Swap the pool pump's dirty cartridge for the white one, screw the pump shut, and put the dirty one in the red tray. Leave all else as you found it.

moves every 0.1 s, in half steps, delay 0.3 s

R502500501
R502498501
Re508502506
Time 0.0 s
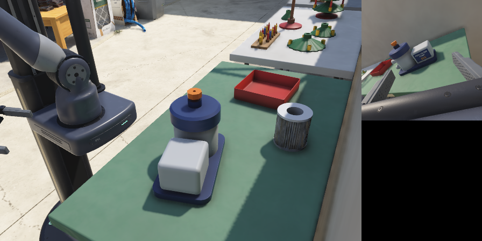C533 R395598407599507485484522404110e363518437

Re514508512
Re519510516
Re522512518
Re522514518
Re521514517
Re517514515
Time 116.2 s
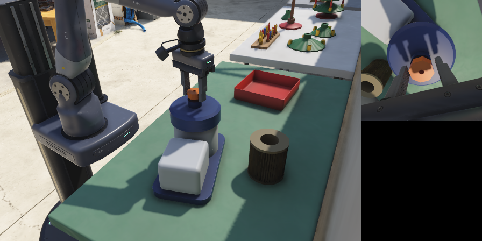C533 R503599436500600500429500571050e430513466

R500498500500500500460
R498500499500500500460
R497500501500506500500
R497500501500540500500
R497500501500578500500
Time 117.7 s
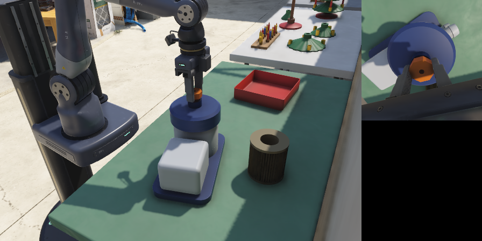C533 R503599436499600499559501581038e430513466

R497500501503598499500
R497500501501598498500
R497500501501598498500
R497500501502596496500
R497500501502592496500
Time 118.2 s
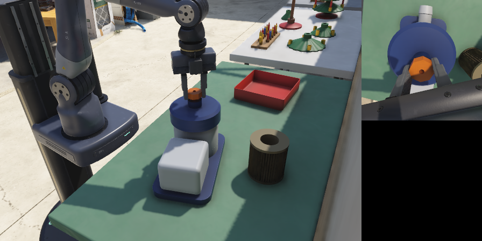C533 R503599436499600499600501493038e430513466

R497500501501586498500
R497500501501584498500
R497500501501578498500
R497500501500552500500
hold
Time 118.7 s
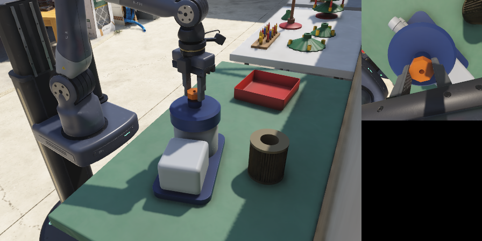C533 R503599436499600500560500420038e430513466

hold
hold
R497500501500506500513
hold
hold
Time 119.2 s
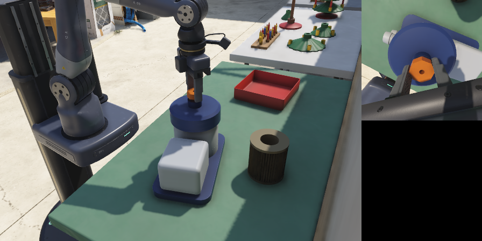C533 R503599436500600500536500407039e430513466

hold
hold
hold
R501478498502502496500
R504458496502504492540
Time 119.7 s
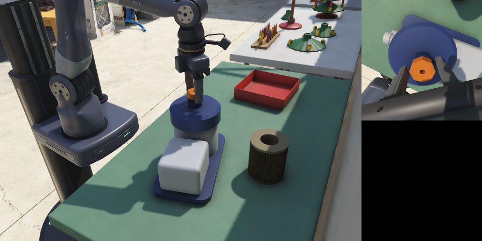C533 R503599436500600500534500406052e430513466

R524462483500510487540
R549476469501516480540
R565498459504518475540
R568516454503520472537
R570526454503520472500
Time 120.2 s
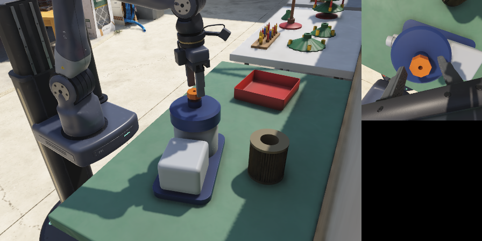C533 R507593434507600500528498404069e429513465

R570530454503520472500
R568534454502520470500
R565536454502522470500
R564538456501522471500
R564540458501522471500
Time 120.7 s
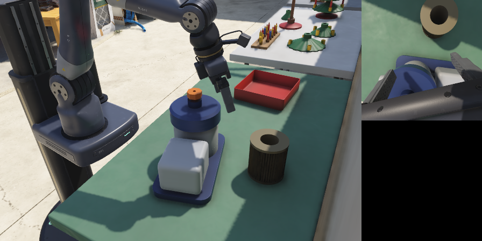C533 R527598421532595499509496400110e438517458

R558540460503520472500
R551538465502518474500
R538530474501514480500
R521522486500508487500
R507510495
